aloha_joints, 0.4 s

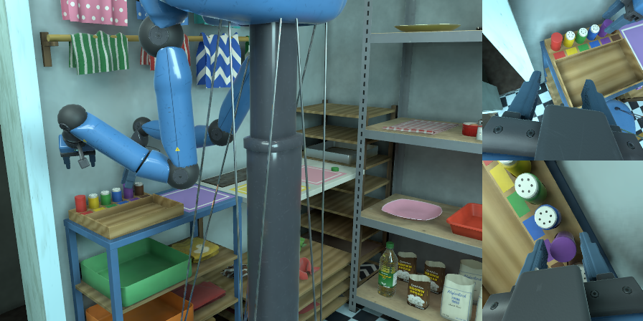R joints -22 22 75 14 -84 -47, 560 42 823, 12 31 -94, 93 -36 0, 48. L joints 45 -12 137 45 -105 -55, 388 309 985, 61 -36 -71, -50 -86 0, 60. Torso joints 688. Base. Camera -889 970 1323, 66 -71 -24, -74 -68 -1
[0.790, -0.202, 2.391, 0.793, -1.840, -0.954, 0.64, -0.391, 0.386, 1.311, 0.250, -1.462, -0.814, 0.51, 0.688, 0.000, 0.000, 0.000]

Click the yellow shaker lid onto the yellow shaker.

[0.790, -0.202, 2.392, 0.793, -1.840, -0.954, 0.64, -0.367, 0.356, 1.459, 0.255, -1.582, -0.807, 0.62, 0.688, 0.000, 0.000, 0.000]
